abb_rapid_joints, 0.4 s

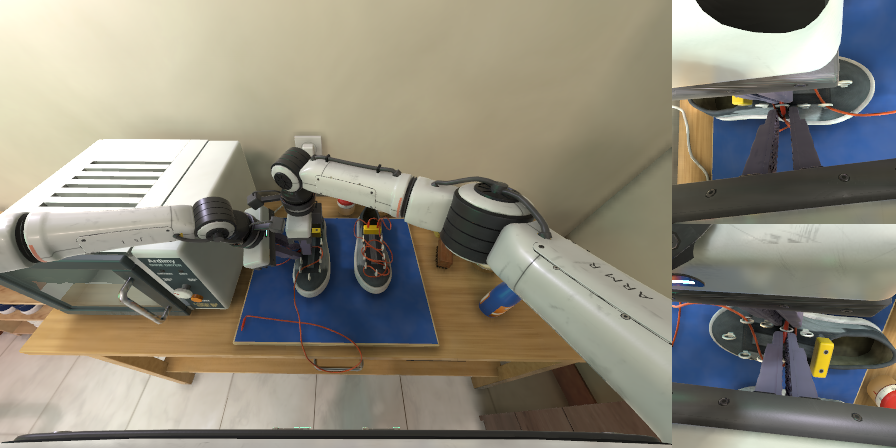R joints 75 -7 -87 57 72 -84 -27, 508 77 102, 6 0 -100, 100 2 6, 5. L joints 76 46 -102 105 -116 43 -18, 507 110 89, 34 -38 -86, -94 -13 -31, 14. Torso joints 361. Base. Head 0 49. Camera 148 0 608, 66 0 -75, 0 -100 0
T_ROB_R: MoveAbsJ [74.9,-6.8,-87.1,57.1,71.9,-84.1,-26.8], vmax, fine, tool0;
T_ROB_R: g_MoveTo 4.8;
T_ROB_L: MoveAbsJ [76.5,46.3,-101.7,105.4,-115.9,42.7,-17.8], vmax, fine, tool0;
T_ROB_L: g_MoveTo 14.3;
Set_torso [361.3];
Set_base [0.0,0.0,0.0];
Set_head [0.1,48.7];

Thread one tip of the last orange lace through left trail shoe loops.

T_ROB_R: MoveAbsJ [75.1,-6.6,-87.1,57.4,71.9,-84.7,-26.7], vmax, fine, tool0;
T_ROB_R: g_MoveTo 0.0;
T_ROB_L: MoveAbsJ [77.7,48.2,-101.1,107.5,-114.7,43.9,-18.4], vmax, fine, tool0;
T_ROB_L: g_MoveTo 11.4;
Set_base [-0.2,0.0,0.0];
Set_head [0.0,48.6];
